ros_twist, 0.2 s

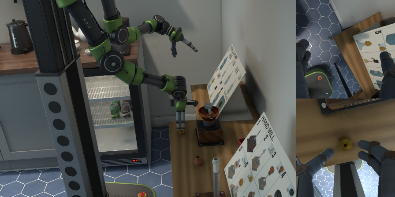R 430 44 50, 1 -11 -99, 9 -99 11, 45, tips 0 -31 145, 12 31 147, -12 31 147. L 393 571 228, 38 18 -91, 88 -37 30, 126, tips 0 75 145, 12 -74 147, -12 -74 147. Base. Camera 670 -1432 974, -23 86 -45, 97 20 -10

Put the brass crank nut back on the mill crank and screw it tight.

right_twist: {linear: {x: -0.001, y: 0.001, z: -0.075}, angular: {x: 0.00, y: 0.00, z: 0.00}}
right_gripper: {position: 0.036}
right_thumb: {thumb_x: 0.000, thumb_y: 0.026, thumb_z: 0.000}
right_index: {index_x: 0.000, index_y: -0.024, index_z: 0.000}
right_middle: {middle_x: 0.000, middle_y: -0.028, middle_z: 0.000}
left_twist: {linear: {x: 0.000, y: 0.000, z: 0.000}, angular: {x: 0.00, y: 0.00, z: 0.00}}
left_gripper: {position: 0.126}
left_thumb: {thumb_x: 0.000, thumb_y: 0.000, thumb_z: 0.000}
left_index: {index_x: 0.000, index_y: 0.000, index_z: 0.000}
left_middle: {middle_x: 0.000, middle_y: 0.000, middle_z: 0.000}
cmd_vel: {linear: {x: 0.000, y: 0.000}, angular: {z: 0.00}}
